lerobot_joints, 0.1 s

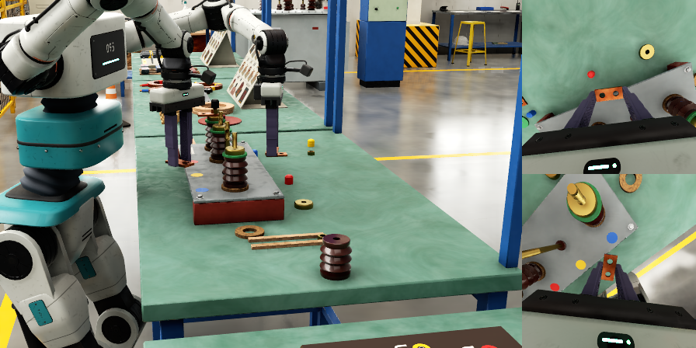R joints 127 22 -120 123 -66 61 113, 330 -76 119, 0 0 -100, -48 -88 0, 30. L joints 107 22 -111 83 -73 78 61, 517 106 110, 1 0 -100, 9 -100 0, 63. Torso joints 369. Base. Camera 761 -1531 532, -16 95 -28, 99 17 0
{"right_j1.pos": 127.4, "right_j2.pos": 22.2, "right_j3.pos": -120.3, "right_j4.pos": 122.9, "right_j5.pos": -65.7, "right_j6.pos": 61.5, "right_j7.pos": 113.5, "right_grip.pos": 23, "left_j1.pos": 106.8, "left_j2.pos": 22.0, "left_j3.pos": -110.6, "left_j4.pos": 82.6, "left_j5.pos": -72.9, "left_j6.pos": 78.2, "left_j7.pos": 61.4, "left_grip.pos": 49, "t1.pos": 369.1, "forward.pos": 0.0, "left.pos": 0.0, "turn_left.pos": 0.0}

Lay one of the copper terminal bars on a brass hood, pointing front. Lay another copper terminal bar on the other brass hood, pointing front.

{"right_j1.pos": 127.0, "right_j2.pos": 25.2, "right_j3.pos": -115.8, "right_j4.pos": 117.5, "right_j5.pos": -62.6, "right_j6.pos": 69.1, "right_j7.pos": 93.3, "right_grip.pos": 16, "left_j1.pos": 110.3, "left_j2.pos": 26.0, "left_j3.pos": -107.7, "left_j4.pos": 89.1, "left_j5.pos": -71.5, "left_j6.pos": 82.3, "left_j7.pos": 50.3, "left_grip.pos": 43, "t1.pos": 369.1, "forward.pos": -0.2, "left.pos": 0.0, "turn_left.pos": 0.0}
